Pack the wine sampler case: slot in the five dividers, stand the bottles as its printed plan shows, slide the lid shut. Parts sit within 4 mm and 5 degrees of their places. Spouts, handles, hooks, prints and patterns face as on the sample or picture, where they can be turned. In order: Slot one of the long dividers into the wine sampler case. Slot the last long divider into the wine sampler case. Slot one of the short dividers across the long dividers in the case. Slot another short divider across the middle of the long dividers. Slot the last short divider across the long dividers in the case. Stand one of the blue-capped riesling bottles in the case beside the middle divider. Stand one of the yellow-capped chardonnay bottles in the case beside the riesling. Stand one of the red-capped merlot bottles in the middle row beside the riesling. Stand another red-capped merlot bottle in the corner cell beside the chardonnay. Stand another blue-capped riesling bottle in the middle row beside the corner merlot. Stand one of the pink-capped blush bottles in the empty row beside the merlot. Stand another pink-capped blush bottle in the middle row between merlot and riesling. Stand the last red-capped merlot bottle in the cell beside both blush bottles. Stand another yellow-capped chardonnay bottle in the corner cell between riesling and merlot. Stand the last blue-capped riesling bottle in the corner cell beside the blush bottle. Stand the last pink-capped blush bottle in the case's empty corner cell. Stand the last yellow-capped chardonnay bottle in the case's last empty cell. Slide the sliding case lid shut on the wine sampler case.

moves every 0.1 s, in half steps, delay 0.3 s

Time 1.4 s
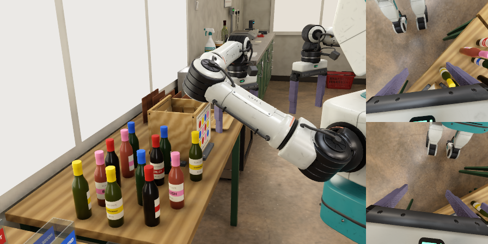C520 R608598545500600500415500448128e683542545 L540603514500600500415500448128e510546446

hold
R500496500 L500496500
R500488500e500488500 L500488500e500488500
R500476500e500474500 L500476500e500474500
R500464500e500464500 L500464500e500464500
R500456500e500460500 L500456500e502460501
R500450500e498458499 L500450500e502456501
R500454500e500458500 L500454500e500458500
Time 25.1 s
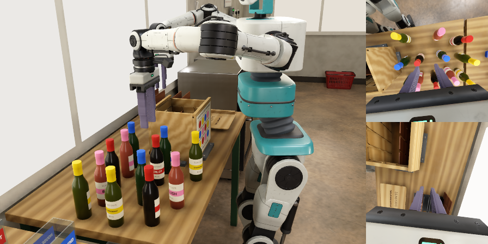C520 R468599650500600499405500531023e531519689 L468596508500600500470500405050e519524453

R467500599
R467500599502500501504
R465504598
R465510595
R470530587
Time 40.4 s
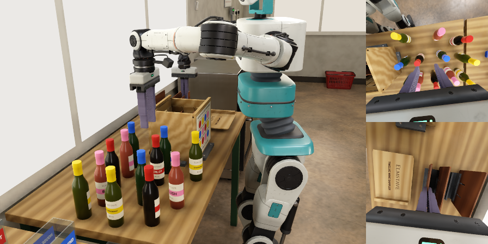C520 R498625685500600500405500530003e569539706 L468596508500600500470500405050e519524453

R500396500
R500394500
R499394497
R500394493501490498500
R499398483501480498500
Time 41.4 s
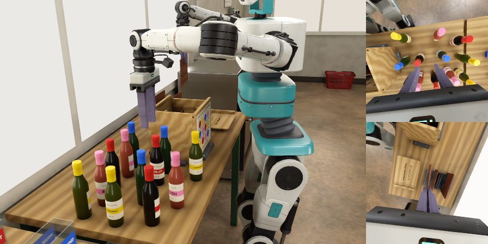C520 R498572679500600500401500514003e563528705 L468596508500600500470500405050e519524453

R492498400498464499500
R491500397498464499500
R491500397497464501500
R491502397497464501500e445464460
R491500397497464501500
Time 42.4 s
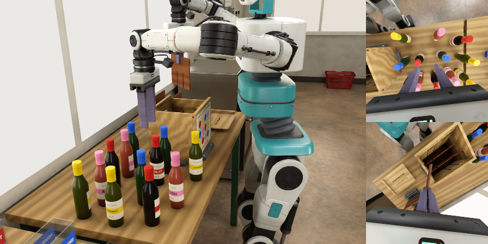C520 R494567623501600501416501446003e530510684 L468596508500600500470500405050e519524453

R491500397499464502500e448486423
R490500399500464500500e452490416
R491500402498468499500e459494416
R493500414497478501500
R496504432499486502500
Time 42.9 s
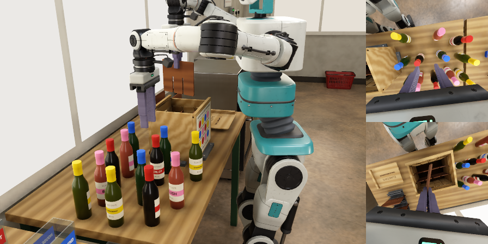C520 R491567595500600501440501420003e515505662 L468596508500600500470500405050e519524453

R498514460
R499522483
R498520496
R500512500
R500506500
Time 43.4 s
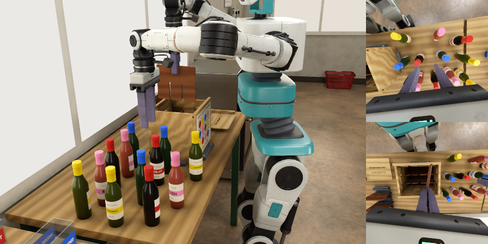C520 R490569576500600501453501412003e510506648 L468596508500600500469500405050e519524453

hold
hold
hold
R501512503
R502528504
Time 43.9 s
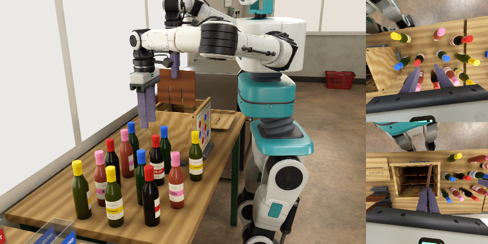C520 R490572576500600500453500412003e509506648 L468596508500600500470500405050e519524453

R501538503
R500542500500498500500
R500538500500488500500
R501532498500480500500
R500530500500478500500
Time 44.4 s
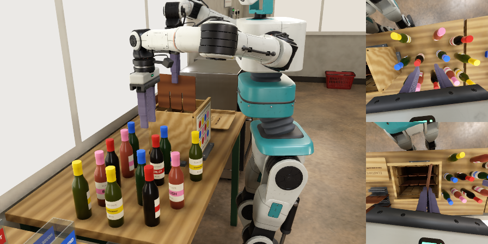C520 R490580577500600500454500411003e508510649 L468596508500600500470500405050e519524453

R502530501500480500500
R500528500498488499500e496510502
R500528500
R500530500
R500532500
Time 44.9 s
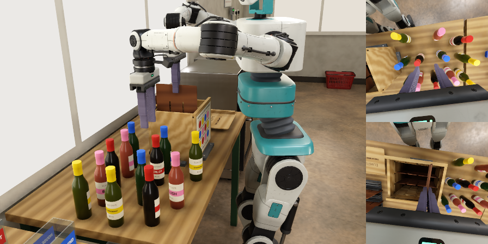C520 R490588576500600500469500405003e506515650 L468596508500600500470500405050e519524453

R500540500
R500552500
R500568500
R500580500
R500582500
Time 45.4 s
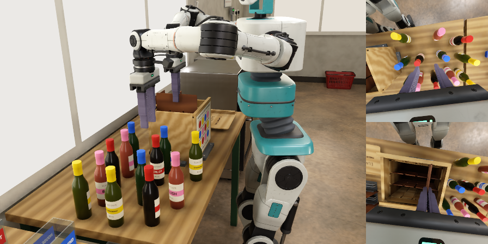C520 R490599576501600500470500405003e504520649 L468596508500600500470500405050e519524453

R500580500e492532490
R500566500e493528491
R500548500
R502534501
R500524500
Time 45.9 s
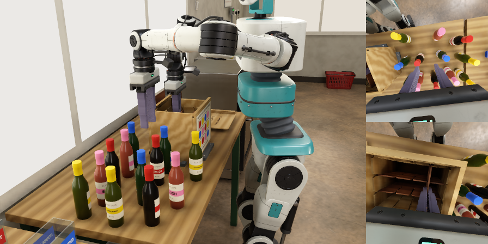C520 R490621576501600500470500405003e501530647 L468596508500600500470500405050e519524453

R500512500
hold
hold
R500502500500500500511
hold
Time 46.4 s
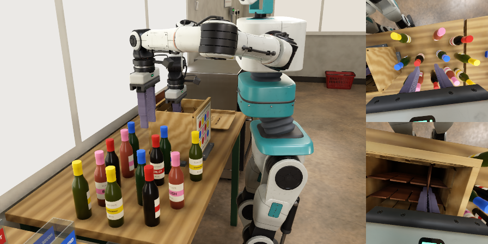C520 R490627576500600500469500405003e501534646 L468596508500600500470500405050e519524453

hold
hold
R500490500
R500476500
R500452500
R500426500
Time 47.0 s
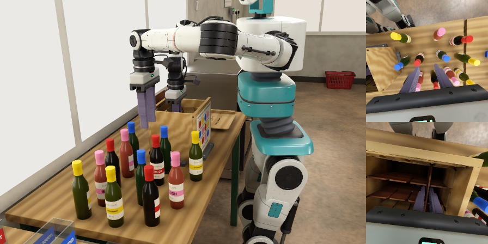C520 R490626576500600500469500405014e501533647 L468596508500600500470500405050e519524453

R500408504
R501404510
R499422530500504500500
R498450559500512500500e529466554
R498476578501522498503e533480566
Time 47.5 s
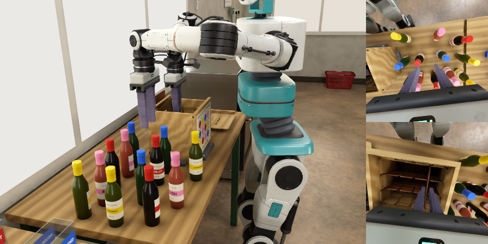C520 R490605578500600499469500405014e504523650 L468596508500600500470500405050e519524453

R498492582501532498500
R498500582501536498505
R497502580502536501500
R497502580502538501500
R497502580501538498500
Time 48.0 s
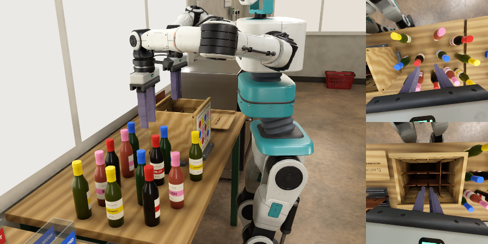C520 R489598597500600499448500414019e513519668 L468596508500600500469501405050e519524453

R497500580501536498503
R499500581502536501500e549502550
R499502581502536501500e550504546
R497500580500536500500e551512544
R497502580501536498503e550516541
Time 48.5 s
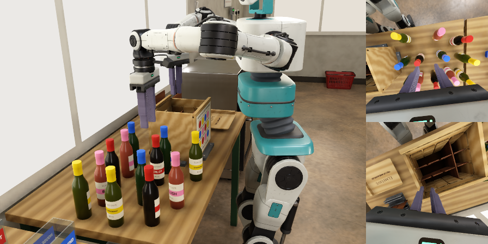C520 R489599620500600500421500438022e526521685 L468596508500600500470501405050e519524453

R497502580501538498500e550512537
R497500580502538501500
R497500580502536501500
R499502581501536498503
R496500581501536498500
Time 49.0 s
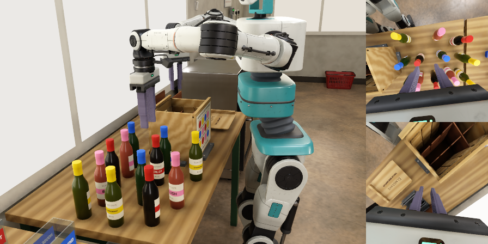C520 R488599642500600499405500470025e540525696 L468596508500600500470501405050e519524453

R497500580502536501500
R497500580502536501500
R496502581502538501503
R498504582501536498500
R498518582501530498500
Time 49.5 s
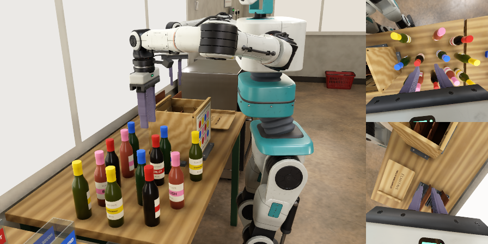C520 R487599665500600499400500505028e552530702 L468596508500600500470500405050e519524453

R498538582502522501500e522510506
R499554569502512501500
R498560538
R500552516
R500532504
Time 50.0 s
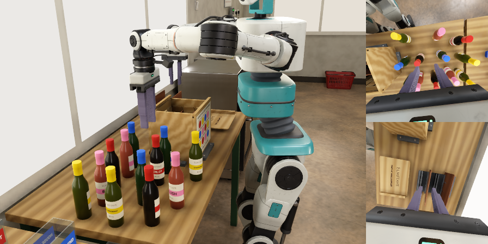C520 R486607687500600500405500530031e559534705 L468596508500600500470500405050e519524453

R500514500
hold
hold
R499512497500500500496
R499526497500502500489
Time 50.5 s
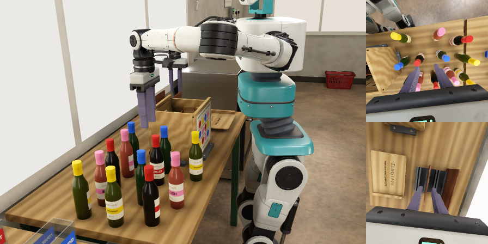C520 R486615689500600500405500530031e559535705 L468596508500600500470500405050e519524453

R500540500
R500548500500500500485
R500544500
R500530500
R500516500
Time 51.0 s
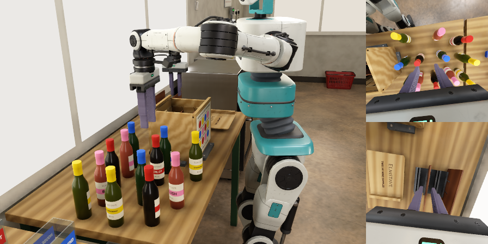C520 R486623689501600500405500530016e557537704 L468596508500600500469500405050e519524453

hold
hold
R498498499500500500484
hold
hold
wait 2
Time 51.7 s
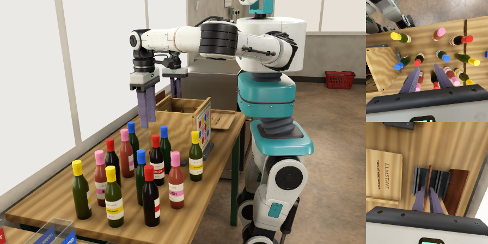C520 R486627689500600500405500530016e556537704 L468596508500600500470500405050e519524453

hold
hold
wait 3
R500486500
R500466500
R500440500
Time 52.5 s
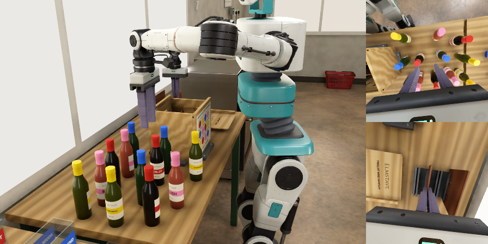C520 R486627689500600500405500530003e556537704 L468596508500600500470500405050e519524453

R500418500
R500402500500500500500e515482502
R502396501e507476500
R500394500
R498394499500498500500
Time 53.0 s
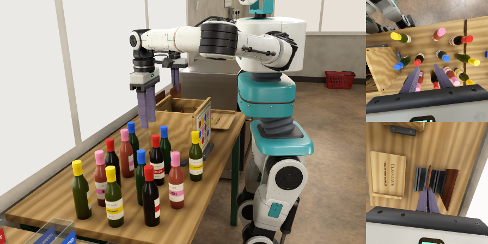C520 R486609689500600500405500530003e559535705 L468596508500600500470500405050e519524453

R501398494501490498500
R502400485501480498500
R501412466500472500500
R504428446500466500500
R507450430500464500500e479468488
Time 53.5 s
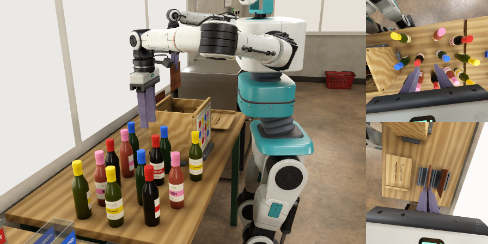C520 R486580687500600500403500522003e558528704 L468596508500600500470500405050e519524453

R508472416498464499500
R507488409498464499500
R507496406500464500500
R507500406500464500500
R507500406498464499500e465474477
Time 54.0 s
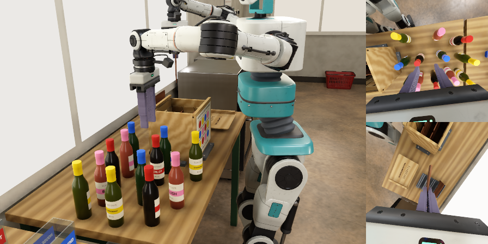C520 R488567667500600500401500488003e552521700 L468596508500600500470500405050e519524453

R508500407498464499500
R508500407498464499500
R507500406498464499500
R507500406498466499500
R507500406497466501500e455474457
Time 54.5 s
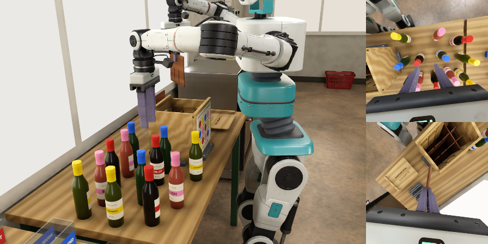C520 R490567641500600501411500455003e541515693 L468596508500600500469500405050e519524453

R508500407497464501500e456474453
R508498407499464502500e453476446
R508500407500464500500e451480441
R507500406498464499500e453482435
R507500406498468499500
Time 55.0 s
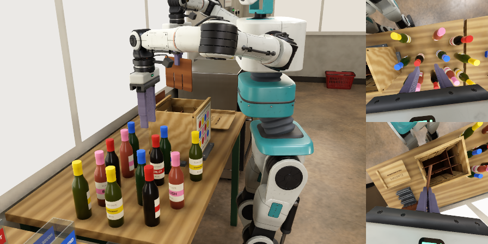C520 R493567614500600500432500427003e528508680 L468596508500600500470500405050e519524453

R508502419499476502500
R505504436499486502500
R502514462498494499500
R500522484
R500520496
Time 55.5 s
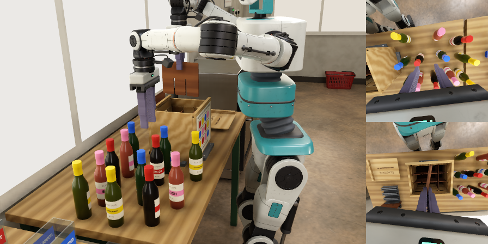C520 R495568591500600501453501412003e516504663 L468596508500600500470500405050e519524453

R500512500
hold
hold
hold
R499514502
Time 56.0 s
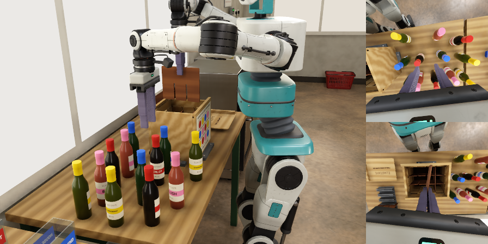C520 R495572589500600500453500412003e515506661 L468596508500600500470500405050e519524453

R498528503
R498538503e496510502
R499542502499498502500
R502538501499490502500
R500532500500482500500
R500530500500478500500
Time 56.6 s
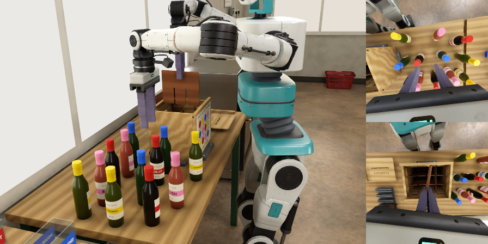C520 R494579589500600500453500412003e514508662 L468596508500600500470500405050e519524453

R500530500500480500500
R500528500500488500500
R500530500
R500530500
R500530500
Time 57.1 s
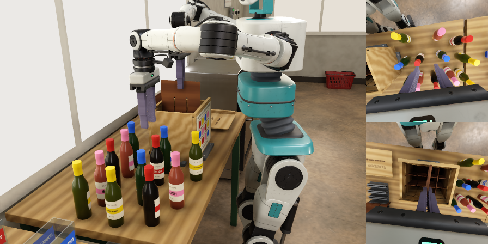C520 R495588590500600500468500405003e512514663 L468596508500600500470500405050e519524453

R500540500
R500552500e491518495
R500568500
R500580500
R500584500
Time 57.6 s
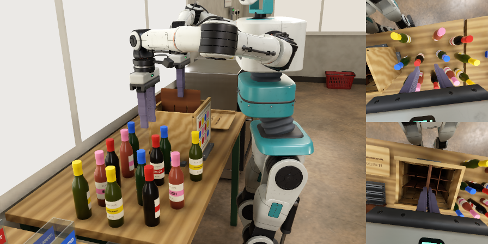C520 R495598590500600500469500405003e509518662 L468596508500600500470500405050e519524453

R500580500
R500564500
R500548500
R500534500
R500524500e497506494
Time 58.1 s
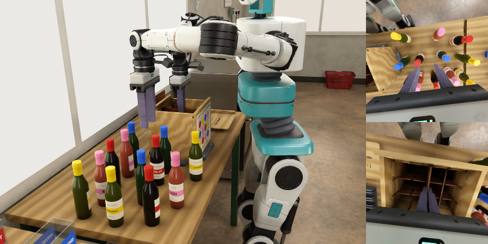C520 R495620589500600500469500405003e506530660 L468596508500600500470500405050e519524453

R500512500
R500502500
R500502500
hold
hold
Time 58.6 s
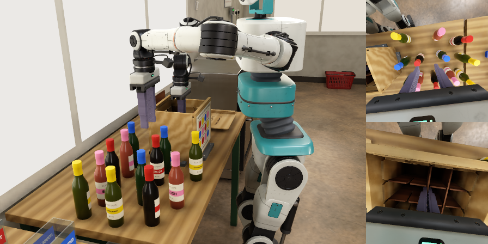C520 R495627589500600500469500405003e505532659 L468596508500600500470500405050e519524453

R500502500500500500511
hold
hold
hold
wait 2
R500496500
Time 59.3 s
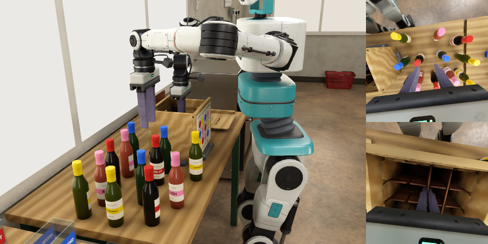C520 R495627589500600500469500405014e505532659 L468596508500600500470500405050e519524453

R500484500
R500466500
R500438500
R499416502
R499406506
